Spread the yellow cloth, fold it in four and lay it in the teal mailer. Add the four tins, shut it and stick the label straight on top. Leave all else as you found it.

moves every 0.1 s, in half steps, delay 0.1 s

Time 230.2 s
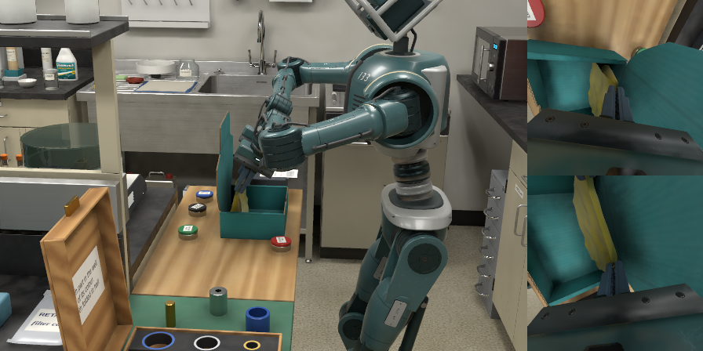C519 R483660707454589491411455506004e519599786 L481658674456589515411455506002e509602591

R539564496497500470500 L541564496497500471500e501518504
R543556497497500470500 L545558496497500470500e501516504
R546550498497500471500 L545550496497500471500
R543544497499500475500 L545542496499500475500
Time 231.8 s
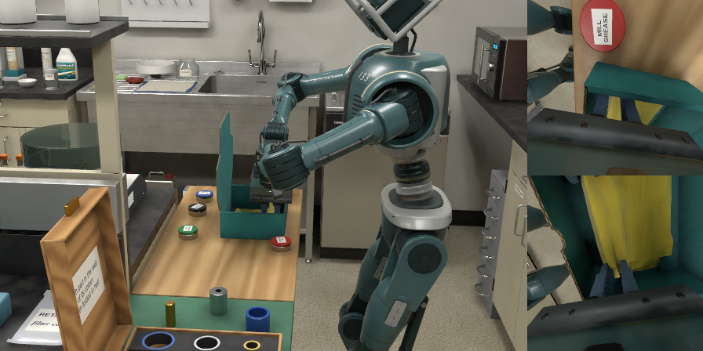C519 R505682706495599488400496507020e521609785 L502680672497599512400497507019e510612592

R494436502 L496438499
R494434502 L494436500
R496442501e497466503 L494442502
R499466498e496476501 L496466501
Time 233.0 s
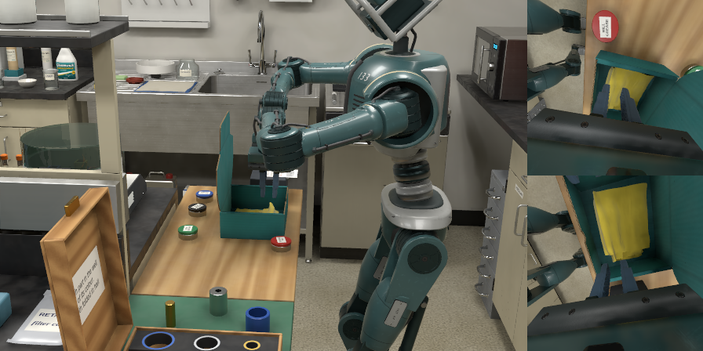C519 R503659706496599488400497507020e520597787 L501658672497599512400497506024e509601591

R495466585504484501540 L530524449510464499540
R488474609506478498540 L530546440515454500536
R476490618508476498532 L524558442515454500500
R461504617508476500500e562490550 L516560449512460498500
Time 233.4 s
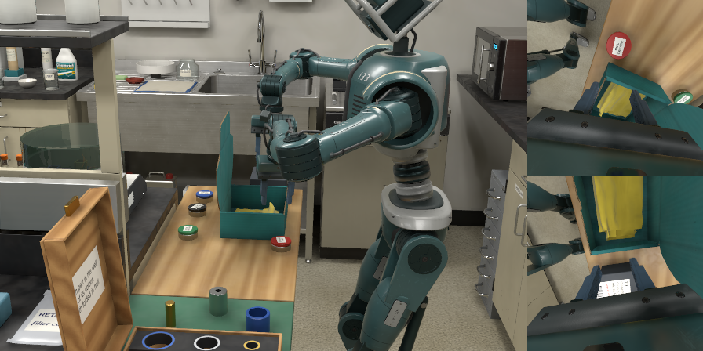C519 R502651724497599490400497495056e531593800 L507662662494598519402497481060e519604577

R440516604506476500500 L509556462508472498500
R421524588506476500500 L502544474504484499500
R401536560508476500500 L500526487502492499500
R390542530506478500500 L499508496
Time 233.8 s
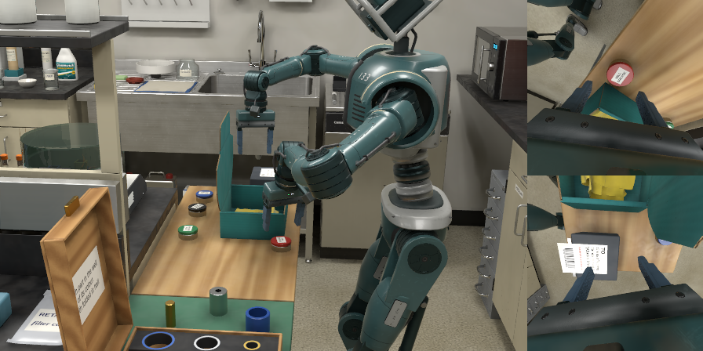C519 R489654747499600494403498477079e539592806 L509674653490597524409500459078e530608568

R390548497506482500500
R394552470504484501500e423520421
R409558449504486501500e429522413
R424560438505490503500e435532407
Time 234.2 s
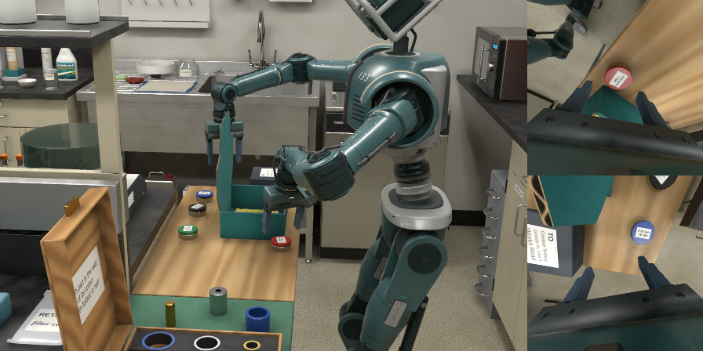C519 R465664748501600498407500463079e525597793 L509675653489597524409500458078e531608567

R447558443503494503500e452532421
R467550456501496502500
R484528476
R495508489
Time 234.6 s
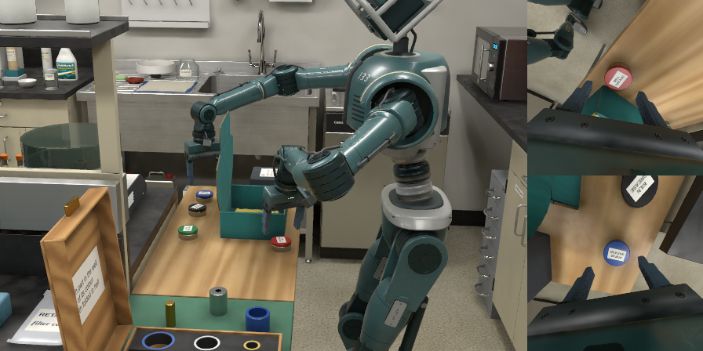C519 R453677737501600500409501458079e515603777 L509675653489597524409500458078e531608567

R499500496
hold
hold
hold
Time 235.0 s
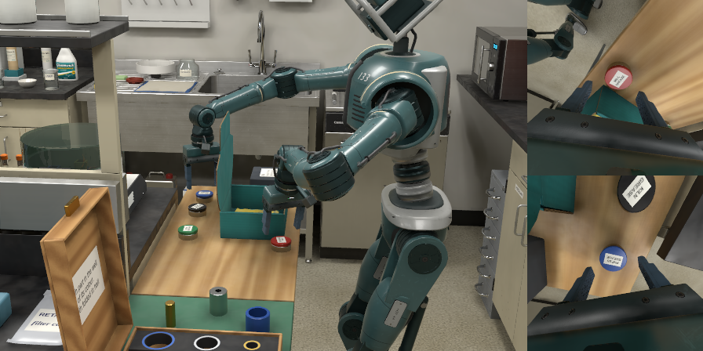C519 R453678736501600500409500457079e514604776 L509675653489597524409500458078e531608567

L497522499
L493542498501498502500
L495546497
L497540499
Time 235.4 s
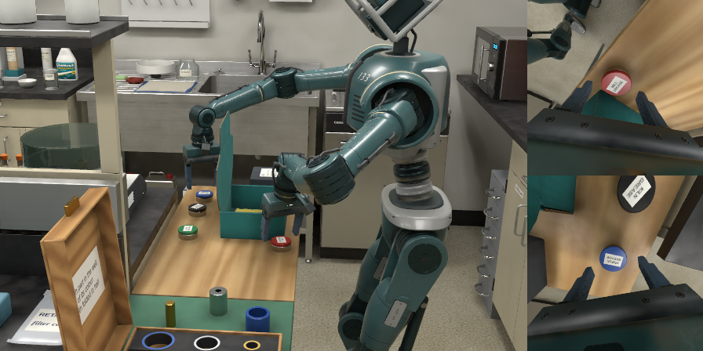C519 R453678736500600500409500457079e514604776 L508681652489596524410500457078e531610568

L500524500
hold
L500500500
L500500500500500500462
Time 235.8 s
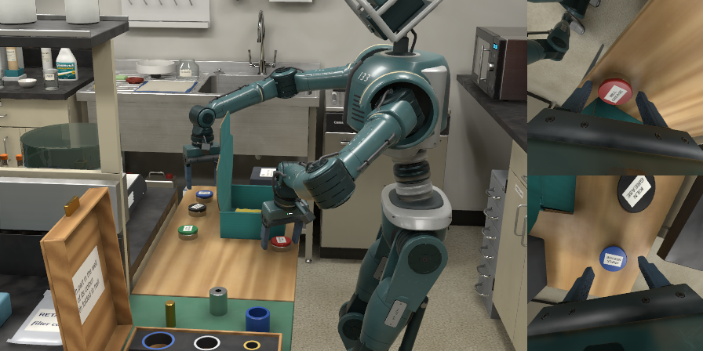C519 R453678736500600500409500457079e514604776 L508685652488596524409500457078e531613568

hold
hold
hold
hold
